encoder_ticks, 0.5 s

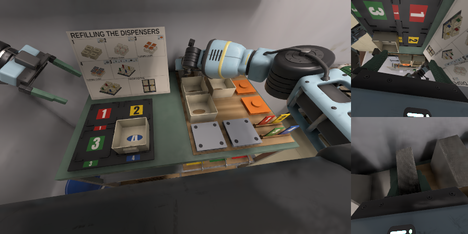R joints 117 17 -108 63 -130 46 71, 783 -139 922, 77 0 -64, -1 -100 0, 38. L joints 111 60 -71 85 122 -86 107, 540 298 1042, 0 -65 -76, 98 -13 11, 110. Torso joints 408. Base. Head -8 55. Camera 184 -10 1303, 57 -8 -82, -14 -99 0
3377,2245,822,2761,567,2567,2855,38,3306,2730,1240,3013,3437,1075,3265,110,408,0,0,2048,1958,2673

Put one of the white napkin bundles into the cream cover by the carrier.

3483,2299,838,2887,631,2656,2841,34,3314,2699,1237,3039,3430,1103,3331,110,408,0,0,2048,1958,2673
